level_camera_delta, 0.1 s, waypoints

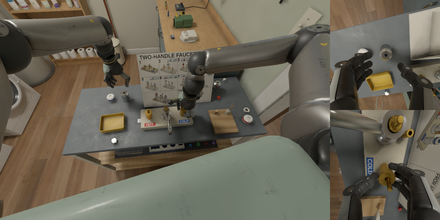R 102 588 363, -3 99 11, -26 -11 96, 37, tips 0 -25 145, 23 17 145, 0 29 147, -23 18 145. L -249 530 500, 0 100 1, 98 0 -18, 58, tips 0 39 145, 23 -37 146, 0 -37 147, -23 -37 146. Base. Head -16 58. Camera 672, 0 85 53, 100 0 0

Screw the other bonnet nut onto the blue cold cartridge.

R500499501499484499512t500494500i500512501m500505500r500512501 L500500500500499500499t500500500i500500500m500500500r500500500 B500500500 E501500
